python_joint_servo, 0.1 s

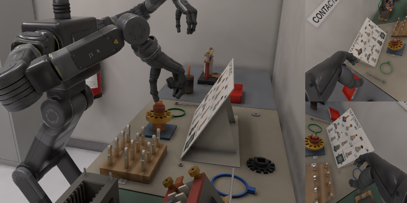R joints 78 61 -57 101 92 -76 -6, 480 -257 1153, 0 0 -100, 71 70 0, 50, tips 15 14 124, 24 79 126, 6 79 125, -10 40 66, -21 39 59. L joints 118 72 -85 105 107 -80 3, 413 305 1266, 0 -1 -100, -81 58 0, 56, tips 15 -12 124, 24 -82 126, 7 -82 126, -10 -40 66, -21 -39 59. Torso joints 377. Base. Camera 677 -1010 1430, -28 89 -36, 95 30 -1
right.servo_j([1.359, 1.060, -1.000, 1.767, 1.610, -1.319, -0.106])
right.gripper.move(0.050)
right.move_thumb(0.015, 0.014, 0.124)
right.move_index(0.024, 0.079, 0.126)
right.move_middle(0.006, 0.079, 0.125)
right.move_ring(-0.010, 0.040, 0.066)
right.move_little(-0.021, 0.039, 0.059)
left.servo_j([2.065, 1.257, -1.492, 1.838, 1.870, -1.400, 0.044])
left.gripper.move(0.056)
left.move_thumb(0.015, -0.012, 0.124)
left.move_index(0.024, -0.082, 0.126)
left.move_middle(0.007, -0.082, 0.126)
left.move_ring(-0.010, -0.040, 0.066)
left.move_little(-0.021, -0.039, 0.059)
torso.move(0.377)
base.move(0.000, 0.000, 0.000)

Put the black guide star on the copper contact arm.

right.move_index(0.024, 0.080, 0.126)
right.move_middle(0.006, 0.079, 0.126)
right.move_ring(-0.010, 0.040, 0.065)
right.move_little(-0.022, 0.039, 0.060)
left.servo_j([1.938, 1.360, -1.510, 1.842, 1.898, -1.323, -0.204])
left.move_index(0.023, -0.083, 0.126)
left.move_middle(0.006, -0.083, 0.126)
